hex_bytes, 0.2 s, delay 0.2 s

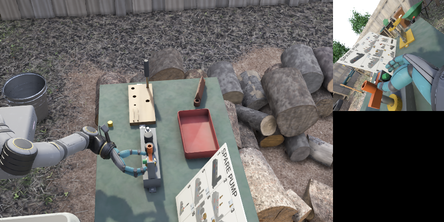R -89 1069 896, 100 4 9, 8 26 -96, 42, tips 13 12 104, 20 68 105, 5 66 105. Base. Camera 1194, -1 68 73, 100 1 0

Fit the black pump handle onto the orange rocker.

7F87FC74080080080079E800800800800800800800800800800800800
